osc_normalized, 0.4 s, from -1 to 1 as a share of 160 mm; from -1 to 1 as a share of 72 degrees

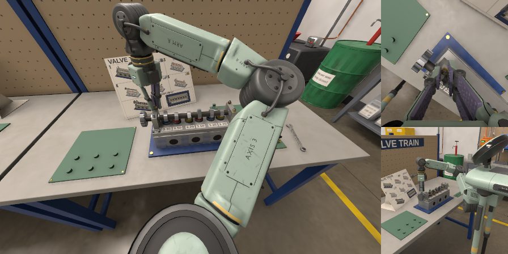R 659 80 176, 0 0 -100, 67 -74 0, 12. Base. Head -7 45. Camera 237 -10 458, 70 -9 -70, -12 -99 0

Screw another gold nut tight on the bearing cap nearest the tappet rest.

[0.001, -0.012, -0.001, 0.000, 0.000, -0.695, 0.84, 0.000, 0.000, 0.000, 0.000, 0.000]
